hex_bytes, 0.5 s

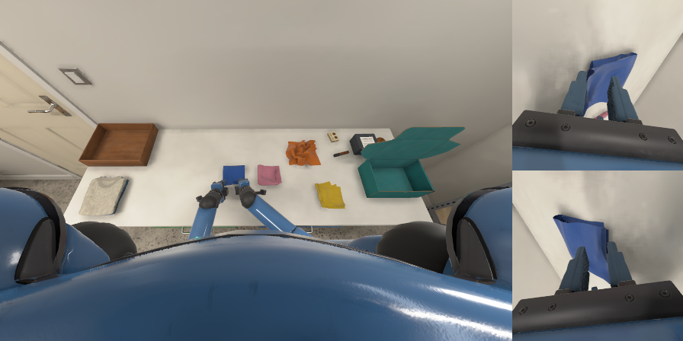R -81 858 359, -24 73 64, 7 67 -74, 28. L -174 859 350, 10 73 68, -8 -67 74, 32. Base. Head 0 63. Camera 902, 0 89 46, 100 0 0

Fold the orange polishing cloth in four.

7E38156B060488688CA7A8158086B9A1282F7EFA99800800800800800
